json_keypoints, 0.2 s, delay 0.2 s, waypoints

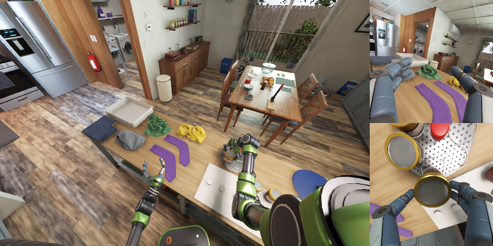R 550 -399 1017, -1 0 -100, -84 -55 1, 65, tips 0 -40 145, 12 42 147, -12 42 147. L 499 144 1113, 98 15 16, 13 -99 11, 76, tips 0 47 145, 12 -46 147, -12 -47 147. Base. Camera 115 -11 1834, 70 -8 -71, -11 -99 0
{"right": {"points": [550.6, -399.5, 1137.4, 585.2, -376.1, 1017.2, 514.3, -422.8, 1017.7], "thumb": [0.0, -39.9, 145.1], "index": [11.5, 41.9, 146.9], "middle": [-11.5, 42.1, 146.8]}, "left": {"points": [382.3, 125.9, 1092.9, 505.6, 96.0, 1118.0, 493.2, 191.0, 1107.3], "thumb": [0.0, 47.2, 145.3], "index": [11.5, -45.9, 147.2], "middle": [-11.5, -46.8, 146.9]}, "base": [0.0, 0.0, 0.000]}

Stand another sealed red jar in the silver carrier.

{"right": {"points": [559.7, -421.8, 1136.3, 587.2, -402.1, 1016.1, 530.7, -441.6, 1016.5], "thumb": [0.0, -23.8, 142.4], "index": [11.5, 27.9, 144.9], "middle": [-11.5, 28.1, 144.8]}, "left": {"points": [381.2, 126.8, 1093.2, 504.6, 96.4, 1118.3, 491.9, 192.3, 1107.6], "thumb": [0.0, 47.5, 145.3], "index": [11.5, -45.5, 147.2], "middle": [-11.5, -46.5, 146.9]}, "base": [0.2, 0.4, 0.000]}
